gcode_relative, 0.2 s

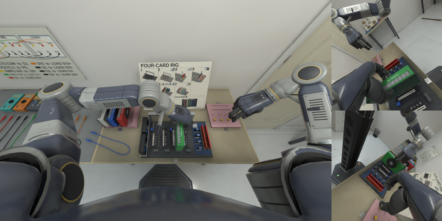R 346 -333 206, 1 0 -100, -18 98 0, 38, tips 15 20 124, 24 73 126, 7 73 126, -10 40 66, -21 39 60. L 311 -65 179, 0 1 -100, 1 100 1, 28, tips 15 -25 124, 24 -68 125, 6 -69 125, -10 -42 56, -22 -42 51. Base. Head 0 57. Camera 103 -2 646, 54 0 -84, 0 -100 0

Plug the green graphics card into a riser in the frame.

T1 G91 G1 X0.0 Y0.0 Z0.0 A0.0 B0.0 C0.0 S38.1
T2 G91 G1 X2.6 Y-0.1 Z-27.0 A0.0 B0.0 C0.0 S13.8
